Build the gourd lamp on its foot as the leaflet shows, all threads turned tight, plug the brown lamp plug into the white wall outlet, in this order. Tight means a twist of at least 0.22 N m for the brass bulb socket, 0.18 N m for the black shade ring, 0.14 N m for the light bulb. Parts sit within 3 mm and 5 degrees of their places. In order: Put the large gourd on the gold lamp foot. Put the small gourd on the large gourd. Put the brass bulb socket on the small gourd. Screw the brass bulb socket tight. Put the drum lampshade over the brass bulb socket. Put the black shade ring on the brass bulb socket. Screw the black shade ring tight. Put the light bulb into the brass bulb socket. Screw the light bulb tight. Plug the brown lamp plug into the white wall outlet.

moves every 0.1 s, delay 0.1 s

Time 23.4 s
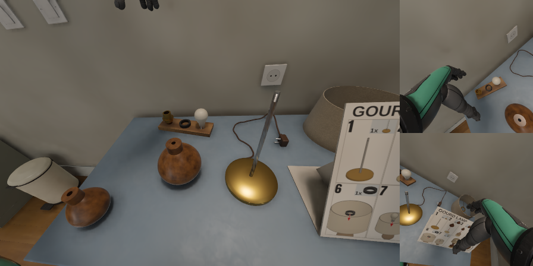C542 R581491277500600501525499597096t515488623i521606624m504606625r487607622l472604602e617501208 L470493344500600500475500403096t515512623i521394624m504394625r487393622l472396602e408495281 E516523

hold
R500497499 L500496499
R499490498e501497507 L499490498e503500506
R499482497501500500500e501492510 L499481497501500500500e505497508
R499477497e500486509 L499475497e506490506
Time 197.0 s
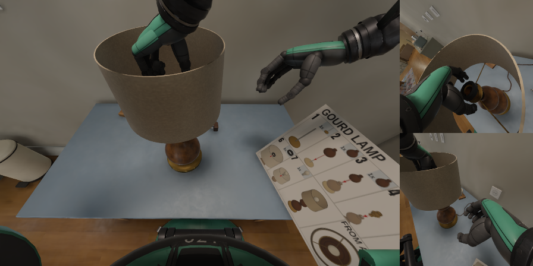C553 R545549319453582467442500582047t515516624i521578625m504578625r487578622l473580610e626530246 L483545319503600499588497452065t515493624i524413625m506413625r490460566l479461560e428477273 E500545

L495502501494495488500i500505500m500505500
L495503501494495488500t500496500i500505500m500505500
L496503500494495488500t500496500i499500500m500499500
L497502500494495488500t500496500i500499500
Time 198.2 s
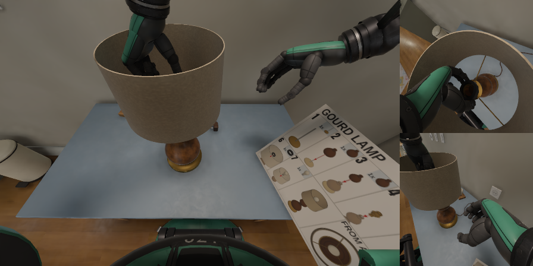C553 R545549319453582467442500582047t515516624i521578625m504578625r487578622l473580610e626530246 L482546319534593487587464467049t515484624i524420625m507420625r490460563l479461557e415483274 E500545

Lr500500497l500500498
Lr500500497l500500498
hold
Lr500499498l500499498
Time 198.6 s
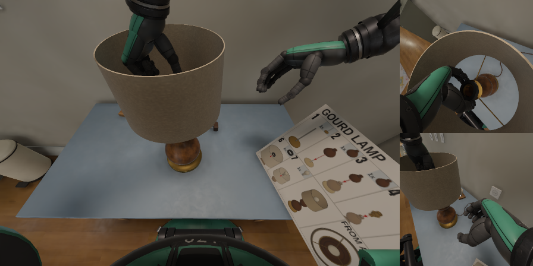C553 R545549319453582467442500582047t515516624i521578625m504578625r487578622l473580610e626530246 L482546319534593487587464467049t515485624i523420625m507421625r491460559l479461554e415483274 E500545

hold
hold
L501497499502500505500t500482497r499499499l500499499
L504496498505500511500
L505495498505500513500
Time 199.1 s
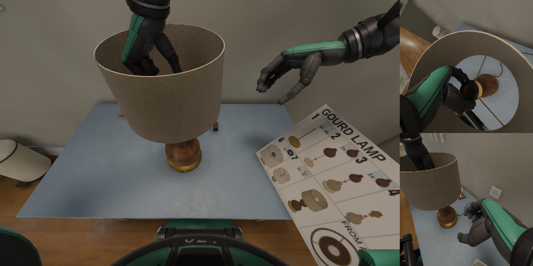C553 R545549319453582467442500582047t515516624i521578625m504578625r487578622l473580610e626530246 L482546319531594488588466467049t515485624i524420625m507421625r490459557l479459552e416483274 E500545

L505496498505500512500t501482497r500499499l500499500
L504498498505500511500
L503501498505500511500
L502502498504500511500
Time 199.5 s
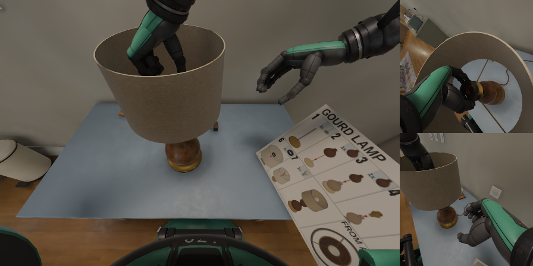C553 R545549319453582467442500582047t515516624i521578625m504578625r487578622l473580610e626530246 L483545318514599495593485465049t515484624i524420626m507421625r490458556l478458551e425479274 E500545

L502503499504500510500
L501503500503500507500
hold
hold
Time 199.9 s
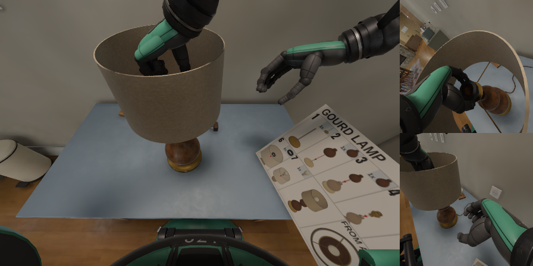C553 R545549319453582467442500582047t515516624i521578625m504578625r487578622l473580610e626530246 L483546318500600500594500465049t515484624i524420626m507421625r490458556l478458551e432477274 E500545

hold
L500501500
L500502500
L500504499
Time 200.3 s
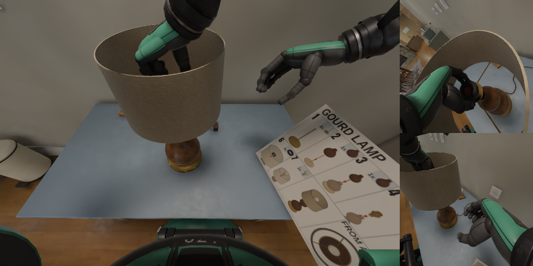C553 R545549319453582467442500582047t515516624i521578625m504578625r487578622l473580610e626530246 L483546319500600501594500465049t515484624i524420626m507421625r490458556l478458551e432477275 E500545

L500505499
L500504500
L500502500
L500501500
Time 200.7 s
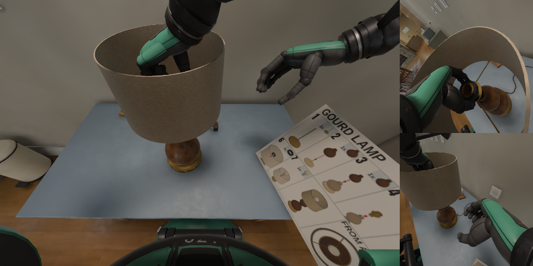C553 R545549319453582467442500582047t515516624i521578625m504578625r487578622l473580610e626530246 L483548318500600501594500465049t515484624i524420626m507421625r490458556l478458551e432477275 E500545

hold
hold
Lt502482497m499508498r500499499
hold
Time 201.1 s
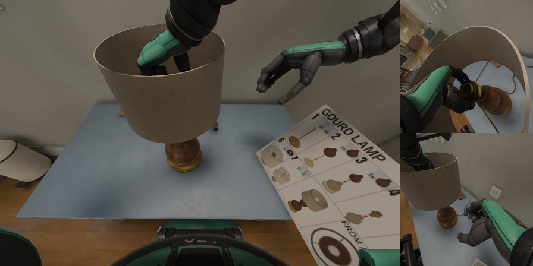C553 R545549319453582467442500582047t515516624i521578625m504578625r487578622l473580610e626530246 L483549318500600501594500465049t515484624i524420626m507421625r490458556l478458551e432478275 E500545

L500500500
L500501500
hold
hold
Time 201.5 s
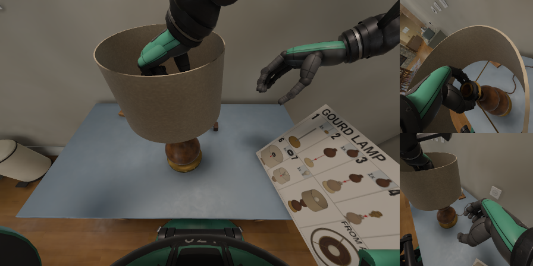C553 R545549319453582467442500582047t515516624i521578625m504578625r487578622l473580610e626530246 L483549319500600501594500465049t515484624i523420626m506421625r490457556l478458551e432478275 E500545

hold
L500500499500502500500e500498497
L500500499499507500500t501484498i500509499m500506499e496497496
L500500500499524499500
L499500500500542499500i500508499
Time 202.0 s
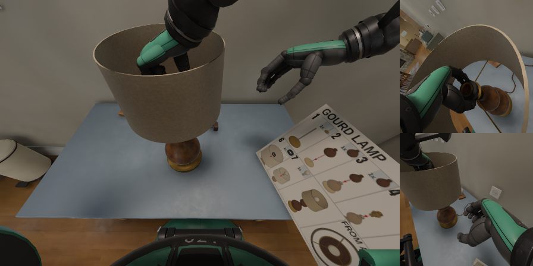C553 R545549319453582467442500582047t515516624i521578625m504578625r487578622l473580610e626530246 L483549318500600500591500457049t516484624i524420626m506421625r490457556l478458551e432477275 E500545

L499500499501552499500t501485498e455507487
L499500500500553500500
L500500500500553500500e449519486
L500500500500553499500
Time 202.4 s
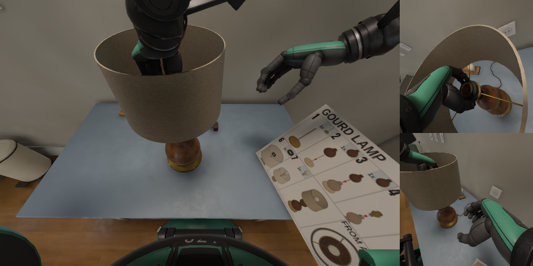C553 R545549319453582467442500582047t515516624i521578625m504578625r487578622l473580610e626530247 L483549319500600499539500408049t515484625i524420625m506421625r490457556l478458551e416480270 E500545

L500501500500553499500e450532486
L499501500500553499500
L499501500500553500500
L499501500500552500500e474533494
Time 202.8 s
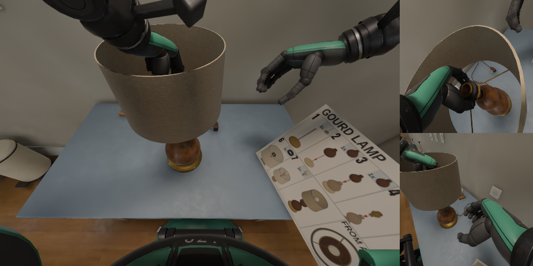C553 R545549319453582467442500582047t515516624i521578625m504578625r487578622l473580610e626530246 L483549319500600500465500406049t515484625i524420625m506420625r490457556l478458551e396492265 E500545

L500501500500551500500e483533502
L499501500500551499500
L499501500499551499500
L499501500499553500500
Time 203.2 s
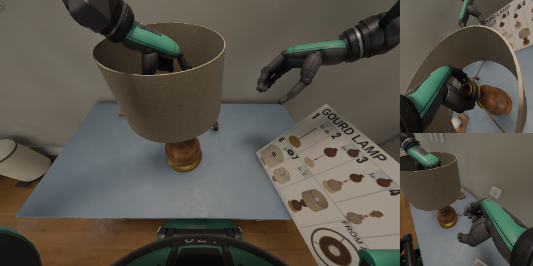C553 R545549318453582467442500582047t515516624i521578625m504578625r487578622l473580610e626530246 L483549319500600501411500454049t515484625i524420625m506420625r490457556l478458551e388506265 E500545

L499501500499554500500
L499501500499554500500e524511531
L499501499499554500500
L500500499500554501500e537504533
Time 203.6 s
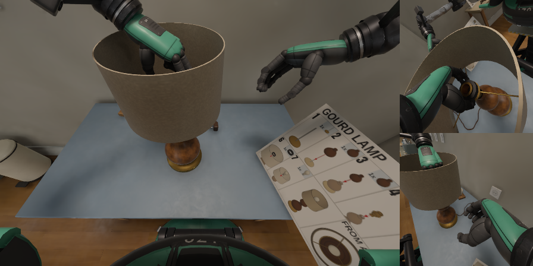C553 R545549318453582467442500582047t515516624i521578625m504578625r487578622l473580610e626530246 L482549319500600501404500528049t515483625i524419625m506420625r490457556l478458551e394513276 E500545

L500500499500554501500
L500501499499554501500e544499528
L500501499499554501500e544496523
L500500499500554501500e542495518
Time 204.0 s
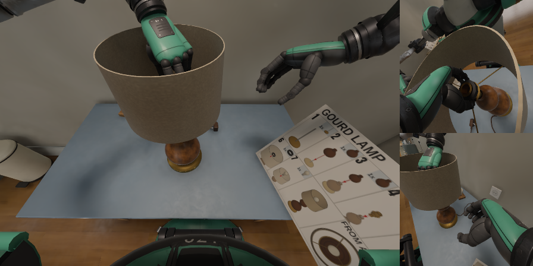C553 R545549319453582467442500582047t515516624i521578625m504578625r487578622l473580610e626530246 L483549319501600500451500587048t514483624i524420625m506420625r490457556l478458551e409515288 E500545

Re500502500 L501500498500552501500e540481510
L502500498500550501500e541455498
L501500498501550501500e542441487
Re500497499 L501500498501551501500e539448482
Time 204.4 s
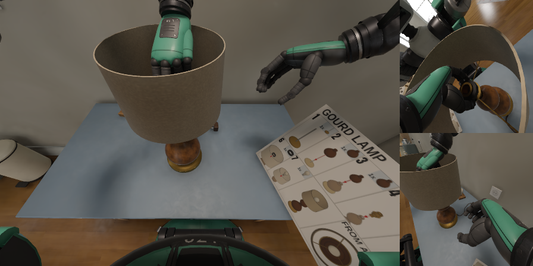C553 R545549319453582467442500582047t515516624i521578625m504578625r487578622l473580610e626530246 L484549319501600499522500597049t515484625i524420625m506420625r490457556l478458551e426506292 E500545

L500500499501540501500e527468487
L500500499500520501500
hold
hold
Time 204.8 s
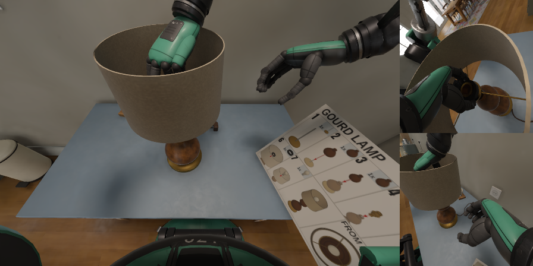C553 R545549319453582467442500582047t515516624i521578625m504578625r487578622l473580610e626529246 L483549319500600500563500578049t516485625i524420625m506421625r490457556l478458551e437491288 E500545

Lt499486498i498508499m501505499
Lt500493500i499504500m500503500
L500500500501499500500t501500500i501500500m499500500
L500500500500497500500t500501500i501499500m500499500
L500500500500492500500t500501500i500498500m500498500
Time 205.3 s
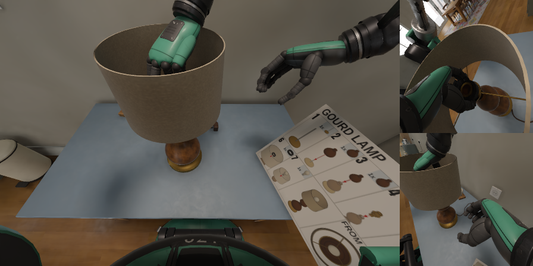C553 R545549319453582467442500582047t515516624i521578625m504578625r487578622l473580610e626529246 L483549319500600500562500578050t516485625i524420625m506420625r490457556l478458551e437491288 E500545

L499500500500475500500t500502500i500498500m500498500e489508503
L498500500500457500500t500503500i500497500m500497500
L498499500500448500500t500507500i499494500m500495500r500501502l500500502
L498499500500446500500t499505500i499496500r500502506l501502505e463512497
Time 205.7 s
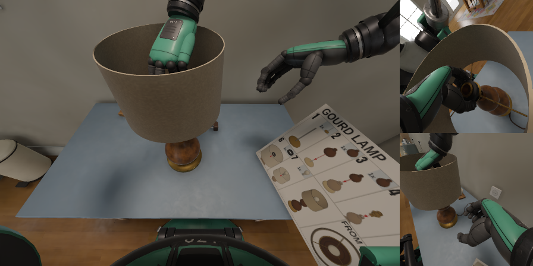C553 R545549319453582467443500582047t515516624i521578625m504578625r487578622l473580610e626529246 L483549319500600500533500594055t516488625i525417625m506418625r490457556l478458551e433493288 E500545

L498499500500445500500r500502504l501503504e455517495
L498499500500445499500r500503504l501502505e448525492
L498499500500445499500r500502504l500500503e446531488
L498500500500445499500l500500503
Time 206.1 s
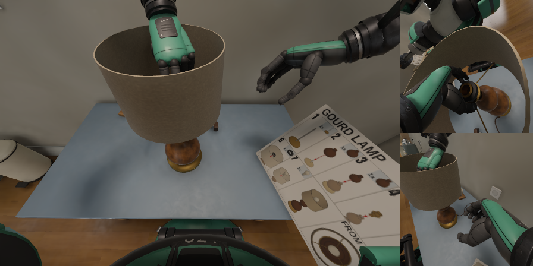C553 R545549319453582467442500582047t515516624i521578625m504578625r487578622l473580610e626529246 L483549319499600501457499590064t515493625i524413625m506414625r490460561l479461556e416500287 E500545

L499499500500445499500
L500498500500446499500r500499502
L500498499500446499500l500500501e467493465
L500499499501446500500
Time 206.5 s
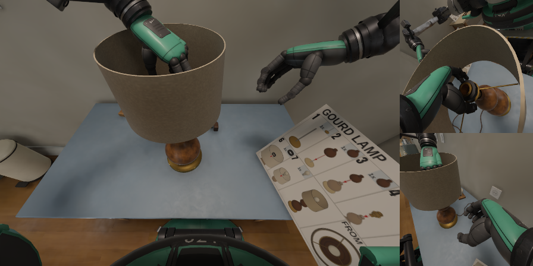C553 R545549319453582467442500582047t515516624i521578625m504578625r487578622l473580610e626529246 L483549319499600499406499534064t515493625i524413625m506414625r490461565l479461559e398505277 E500545

L500499499501446500500e482482466
L500499499501448499500e492475469
L501498500501451499500
L501498499501453500500
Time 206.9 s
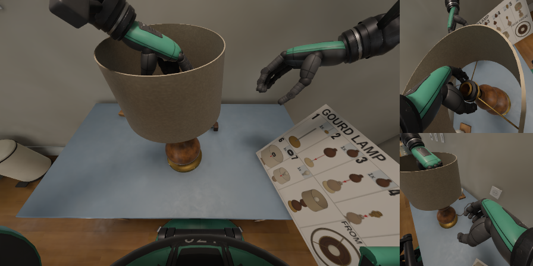C553 R545549319453582467442500582047t515516624i521578625m504578625r487578622l473580610e626529246 L482550319499600499409499459064t515493625i524413625m506414625r490460566l478461560e391498263 E500545

L501499499500454500500e514473489
L500499499501453500500e515483501
L500499500501452501500e518492515
L500499501501449501500e526492524
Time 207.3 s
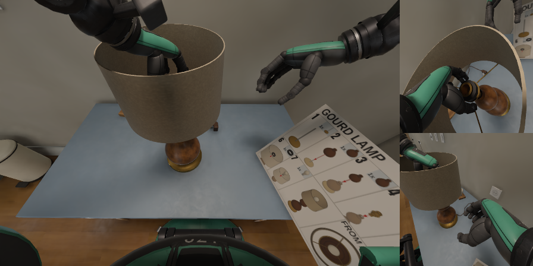C553 R545549319453582467442500582047t515516624i521578625m504578625r487578622l473580610e626529247 L483549319501600498454499411064t515493625i524413625m506414625r490460566l478461560e395488259 E500545

L501499501501447501500e536488526
L501498500501446501500e544484525
L501499499500446501500
L501499499500446501500
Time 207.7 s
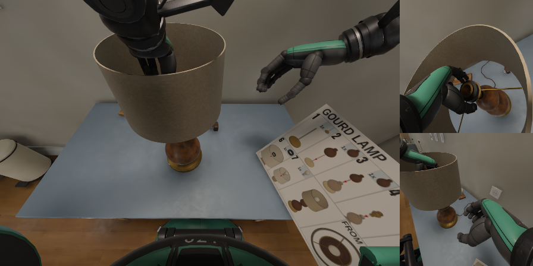C553 R545549319453582467442500582047t515516624i521578625m504578625r487578622l473580610e626529246 L483549319501600500526499404064t515493625i524413625m506414625r490460566l478461560e408483268 E500545

L500499499500445501500e552487514
L500499499500445501500e551488509
L501499500499446501500
L501499500499446501500e538501510
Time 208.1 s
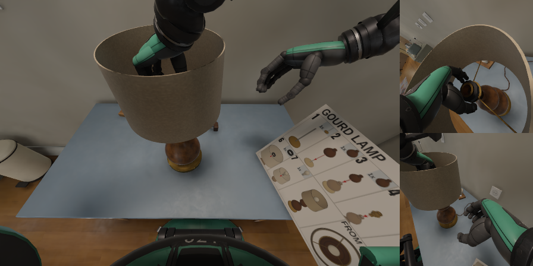C553 R545549319453582467442500582047t515516624i521578625m504578625r487578622l473580610e626529246 L483549319501600501587499450064t515493625i524413625m506414625r490460566l478461560e428478274 E500545

L500500500499447501500
L500499500500450501500
L500499499500454500500e525498499
L500500499500470500500e523491491
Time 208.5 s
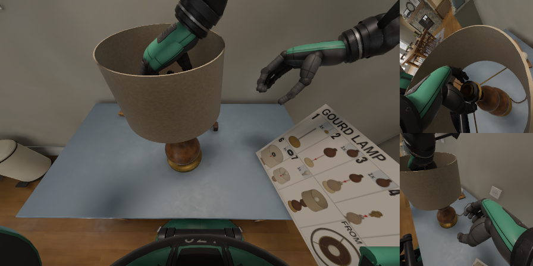C553 R545549319453582467442500582047t515516624i521578625m504578625r487578622l473580610e626529246 L483549318500600501597500524064t515493625i524413625m506414625r490460566l478461560e440480279 E500545

L501498500500488500500
hold
hold
hold
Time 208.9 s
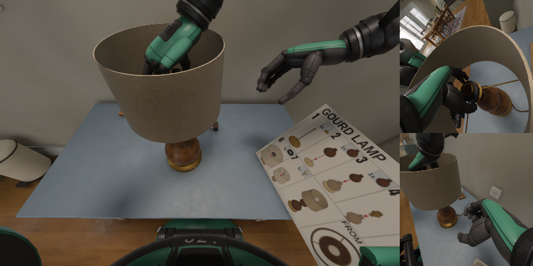C553 R545549319453582467442500582047t515516624i521578625m504578625r487578622l473580610e626529246 L483549318499600501587500549064t515493625i524413625m506414625r490460566l478461560e446477277 E500545

hold
Lt500497500i500505500m500505500
Lt500492500
L500500500500501500500t500491500i500505500m500505500
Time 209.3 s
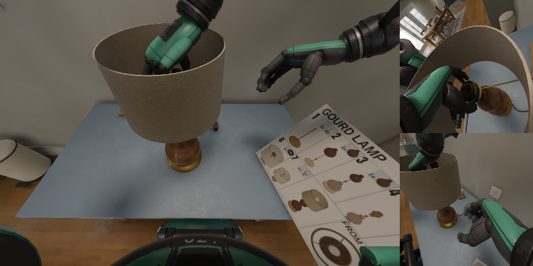C553 R545549319453582467442500582047t515516624i521578625m504578625r487578622l473580610e626529246 L483549318500600500587500549063t515492625i524414625m506415625r490460566l478461560e447477277 E500545

Lt500497500i500505500m501505500
L499500500500502500500t500502499i500501500m501501500
L499500499500506500500t500497500i500501500m500501500l501500499
L499500499500524500500t501490499i500503500m500503499r500500497l501500497
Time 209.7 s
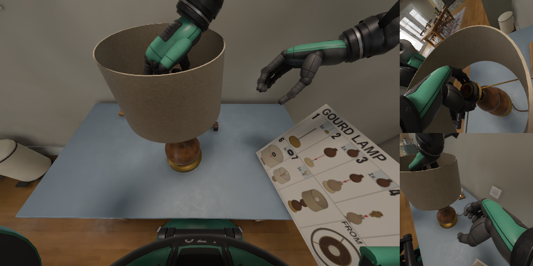C553 R545549319453582467442500582047t515516624i521578625m504578625r487578622l473580610e626529246 L483549318500600500588500547053t515488625i524420625m507420625r490460566l478461560e446477277 E500545

L499500500500542500500t501486498i499506499m500506498
L499500499500552500500t500487498m500505499r500500497e474494493
L499499499501555500500t500485498i499508499m500508499r500500497l500500498
L499499500501555500500l501500498
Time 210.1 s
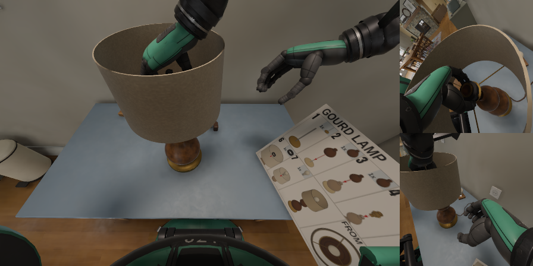C553 R545549319453582467442500582047t515516624i521578625m504578625r487578622l473580610e626529246 L483549319500600500600500499049t516485624i523421625m506421625r490460563l479461557e440476274 E500545

L499500500500555500500t499486498r500500497l501499498e455505493
L499500500500554500500t499485498r500500497l500499498e448514495
L499500500500554500500
L500500500501555499500r500499498l500500498
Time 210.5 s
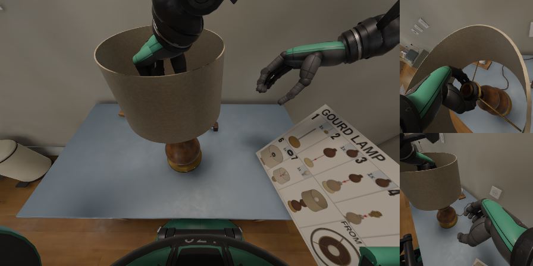C553 R545549319453582467442500582047t515516624i521578625m504578625r487578622l473580610e626529246 L483549319500600500570499429049t516486624i523421625m506422625r491460560l479460554e423478272 E500545

L500500500500555499500e446525486
L500500500500555499500r499499498l500499498
L500500500500554500500
L499500500500553499500e462536489
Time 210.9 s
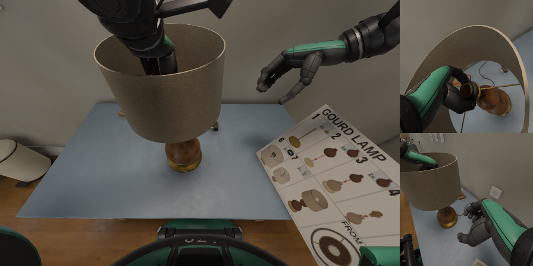C553 R545549319453582467442500582047t515516624i521578625m504578625r487578622l473580610e626529246 L483549319500600499499499400049t515485624i523421625m506422625r490459557l479459552e402488267 E500545

L499500500500553499500t500486498r500498499l500499499
L499500500500553499500
L499500500500552499500e488535508
L499500500500553499500
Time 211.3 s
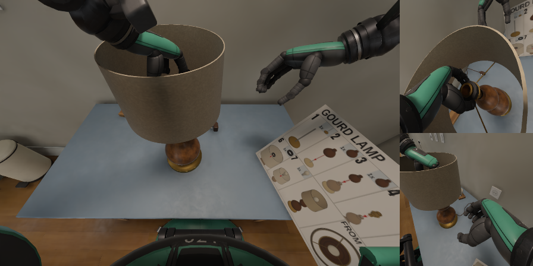C553 R545550319453582467442500582047t515516624i521578625m504578625r487578622l473580610e626529246 L483549319499600499431499428049t516485624i523421625m506422625r490458556l478458551e389502265 E500545

L499500500499554499500
L499500500499554499500
L499500500499555499500e523512530
L499500500499555500500
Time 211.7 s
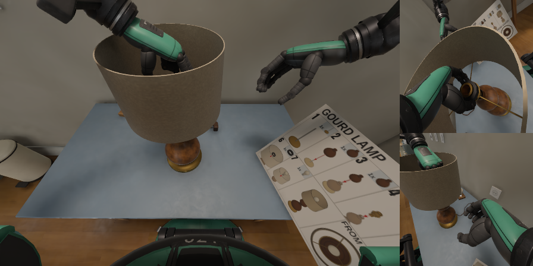C553 R545549319453582467443500582047t515516624i521578625m504578625r487578622l473580610e626529246 L483549319499600500400499496049t516485624i523421625m506421625r490457556l478458551e391512273 E500545

L499500500499555500500e536506533
L499500499499555500500
L499500499500555500500e543500528
L500500499500554501500e544495523
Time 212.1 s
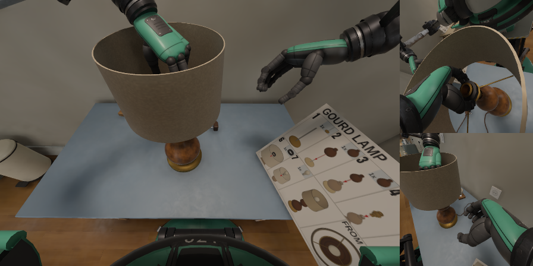C553 R545549318453582467443500582047t515516624i521578625m504578625r487578622l473580610e626529246 L483549319500600500426500568049t515485624i523421625m506421625r490457556l478458551e405515286 E500545

L500500499500554501500e543492518
L501500499500554501500e540481511
L501500498500553500500e539455497
L501499498500552500500e541440486
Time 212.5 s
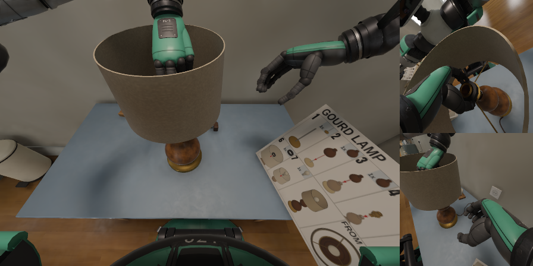C553 R545550319453582467442500582047t515516624i521578625m504578625r487578622l473580610e626529246 L483550319500600500495500600049t515485624i523421625m506421625r490457556l478458551e422511293 E500545

L501499498500552501500e538448482
L501499499500538501500t501486499i500506500m500506499e526469487
L500499499500518500500
hold
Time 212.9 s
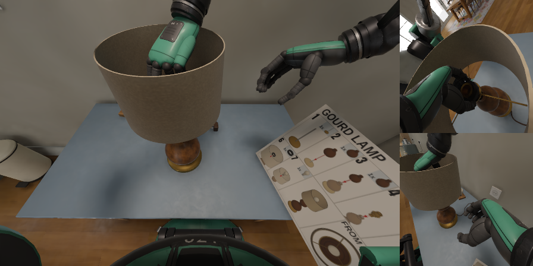C553 R545549319453582467442500582047t515516624i521578625m504578625r487578622l473580610e626529246 L483550319499600500560500580049t517486624i524421625m506422625r490457556l478458551e436492288 E500545

Lt499487498
Lt499488498i499505499m499505498
Lt499489498
Lt499489499m500505499
L501499498t499487499m500506499
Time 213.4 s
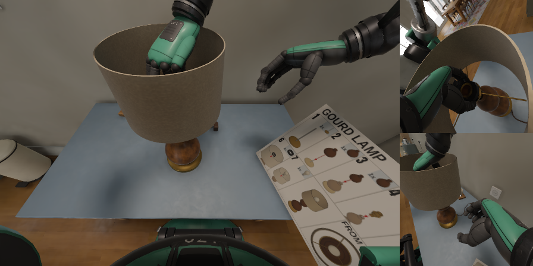C553 R545549319453582467442500582047t515516624i521578625m504578625r487578622l473580610e626529246 L483549318500600500563500578049t516486624i524422625m506422625r490457556l478458551e437491287 E500545

Lt499485498i500507499
Lm500507498
hold
Li499506499
Lt499490499i499504500m500504499
Lt500498500i500501500m500501500
L500499499500499500500t500501500i500499500m500499500
L500499499500497500500t500501500i500499500m500499500
L501499499500489500500t500502500i500498500m500498500
L500500500500471500500t500502500i500497500m500497500e488508503
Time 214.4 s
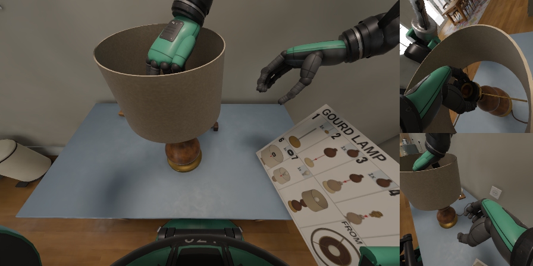C553 R545549319453582467442500582047t515516624i521578625m504578625r487578622l473580610e626529246 L483549318500600500561500579052t517488625i524420625m506421625r490457556l478458551e436491288 E500545

L499500501500454500500t499506500i500493500m500493500r500501502l500501501
L498500501500447500500t499504500i500494500r500503503l501503503
L498500500500446500500r500502506l500501504e463510495
L499499500500446499500t499500500r500501504l500501503e454520495
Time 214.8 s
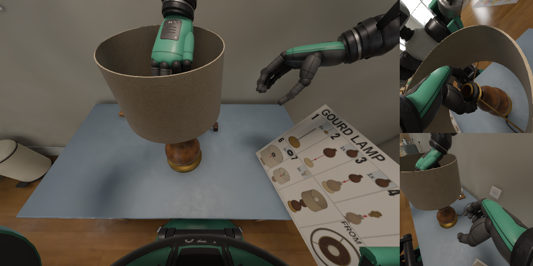C553 R545550319453582467442500582047t515516624i521578625m504578625r487578622l473580610e626529246 L483550319499600501510499599063t516493625i524414625m506415625r490459557l478459552e429495288 E500545

L499499500500445499500i499500500r500500503l501501505e448529493
L498500500500445499500r500500502e448532489
L498499500500445499500r500500502l501500504
L498499500500445499500r500500502l500500502
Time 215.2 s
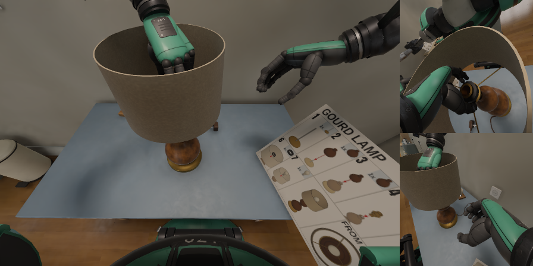C553 R545549319453582467443500582047t515516624i521578625m504578625r487578622l473580610e626529246 L483549319499600500437499578064t515493625i524413625m506414625r490460562l479461557e410504285 E500545

L500498499500446499500r500500502
L500499499500446500500r500500502e469491465
L500499499501446500500r500500502
L500499499501447499500e484480466
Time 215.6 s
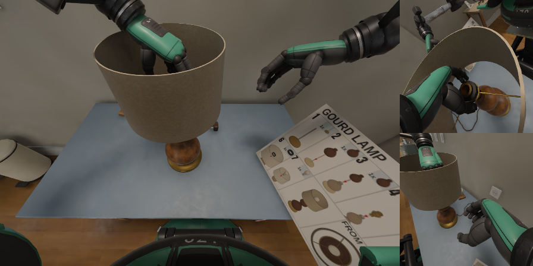C553 R545549319453582467442500582047t515516624i521578625m504578625r487578622l473580610e626529246 L483549319499600499401499511064t515493625i523413625m506414625r490460565l479461559e395504273 E500545

L501499499501449499500
L501499499501451500500
L501499499501453500500
L501499499501454500500e514474491
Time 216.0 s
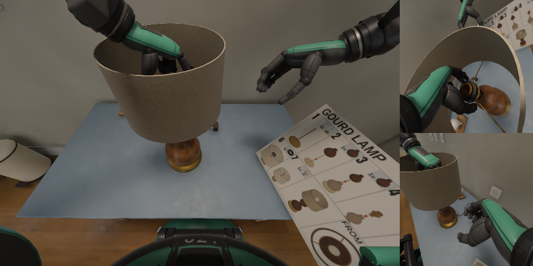C553 R545549319453582467442500582047t515516624i521578625m504578625r487578622l473580610e626529246 L483549318500600498419499441064t515493625i523413625m506414625r490460566l479461559e391495261 E500545

L501499499501454501500e515485505
L500500500501452501500e519494519
L500500501501448501500e528491525
L500499500501446501500
